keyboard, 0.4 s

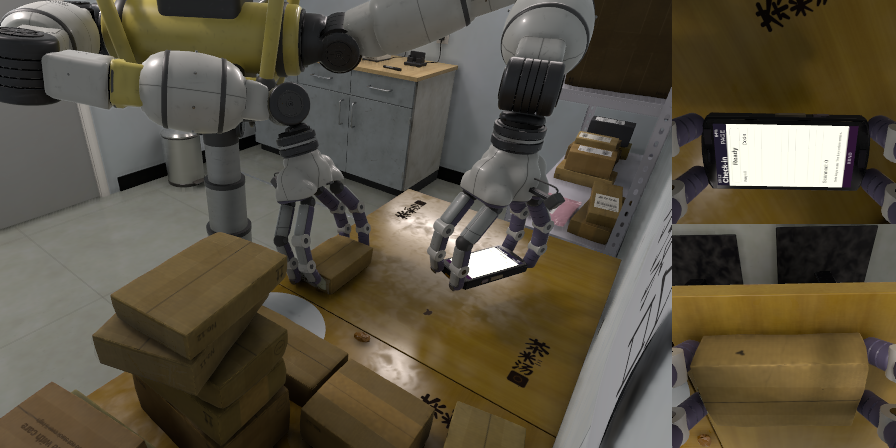R 11 556 824, 30 93 -22, 61 -1 79, 152, tips 29 -92 236, 29 86 235, -29 86 235, -29 -90 235. L 317 488 726, 0 100 0, -90 0 -43, 159, tips 30 94 236, 29 -91 235, -29 -91 235, -29 94 234. Camera 591, 2 50 87, 100 -4 0

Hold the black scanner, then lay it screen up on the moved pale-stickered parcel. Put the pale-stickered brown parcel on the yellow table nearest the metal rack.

R> a2 r10 w1 z5 thumb 0 -8 -1 index 0 16 -1 middle 0 16 -1 ring 0 -21 -2 L> a9 w3 x15
